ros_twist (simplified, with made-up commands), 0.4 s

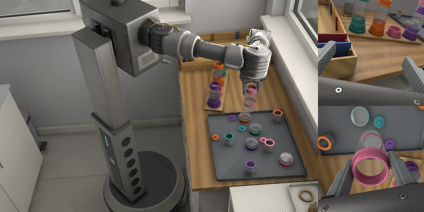R 385 -497 234, 0 0 -100, -84 54 0, 55. L 447 123 113, 38 -91 -17, -92 -39 0, 110. Base. Camera -691 -1180 1305, 45 59 -68, 74 -67 -9

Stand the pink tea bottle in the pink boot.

right_twist: {linear: {x: 0.107, y: 0.203, z: -0.011}, angular: {x: 0.00, y: 0.00, z: 0.00}}
right_gripper: {position: 0.045}
left_twist: {linear: {x: 0.000, y: 0.000, z: 0.000}, angular: {x: 0.00, y: 0.00, z: 0.00}}
left_gripper: {position: 0.110}
cmd_vel: {linear: {x: 0.000, y: 0.000}, angular: {z: 0.000}}
